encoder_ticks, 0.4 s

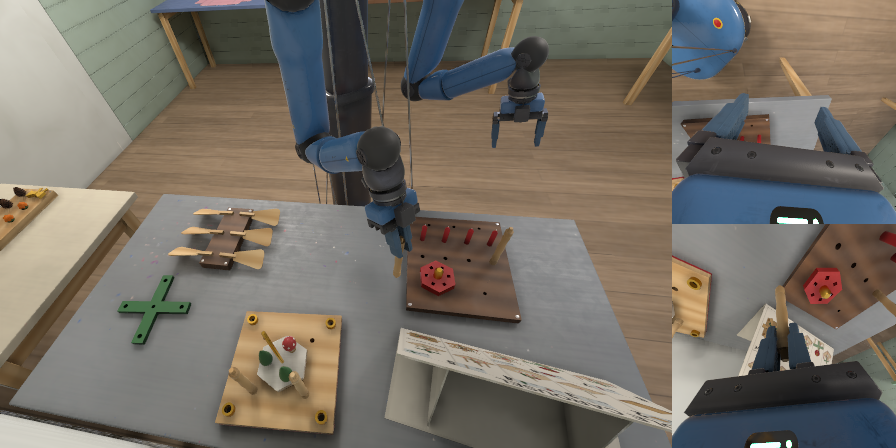R joints 0 -7 133 2 -105 -4, 428 -206 181, 35 4 -94, -9 100 1, 17. L joints 17 -20 143 0 -112 -66, 310 287 173, 19 6 -98, 73 66 18, 94. Torso joints 758. Base. Camera 717 -487 721, -59 28 -76, 51 86 -8
2046,1963,3556,2072,855,2002,17,2245,1821,3677,2048,774,1299,94,758,0,0,2048

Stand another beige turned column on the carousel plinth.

2288,1957,3548,2151,850,1794,0,2244,1822,3677,2047,773,1300,94,758,0,0,2048
